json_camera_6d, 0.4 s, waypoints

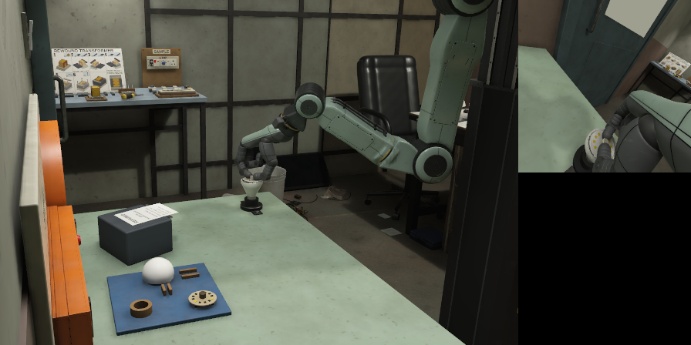R -18 20 1343, -15 97 20, -76 -25 60, 0, tips 22 41 128, 25 67 130, 8 53 77, -13 51 68. Base. Camera 490, 2 -96 -29
{"arm": {"position": [-0.018, 0.020, 1.343], "rotation": [-0.633, 0.065, -0.771, -0.760, -0.245, 0.602], "gripper": 0.000, "thumb": [0.022, 0.041, 0.128], "index": [0.025, 0.067, 0.130], "middle": [0.008, 0.053, 0.077], "ring": [-0.013, 0.051, 0.068]}, "base": [0.000, 0.000, 0.000]}

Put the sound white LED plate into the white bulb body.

{"arm": {"position": [-0.018, 0.023, 1.345], "rotation": [-0.643, 0.195, -0.741, -0.763, -0.248, 0.597], "gripper": 0.001, "thumb": [0.023, 0.044, 0.127], "index": [0.025, 0.064, 0.129], "middle": [0.008, 0.053, 0.077], "ring": [-0.013, 0.051, 0.068]}, "base": [0.000, 0.000, -0.001]}
